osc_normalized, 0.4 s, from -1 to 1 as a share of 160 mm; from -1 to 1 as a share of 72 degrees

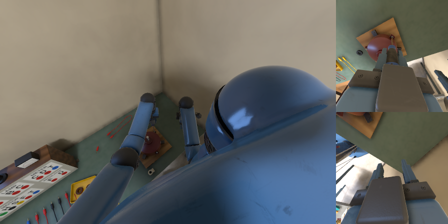R 352 -380 200, 0 0 -100, 75 -66 0, 52. L 485 -228 217, 0 0 -100, -56 -83 0, 30. Base. Camera 86 -45 951, 44 -35 -83, -62 -78 0

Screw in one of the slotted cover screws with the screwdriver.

[0.000, 0.000, 0.000, 0.000, 0.000, 0.000, -0.11, 0.001, 0.006, -0.002, -0.005, 0.002, 0.717, 0.57, 0.000, 0.000, 0.000]
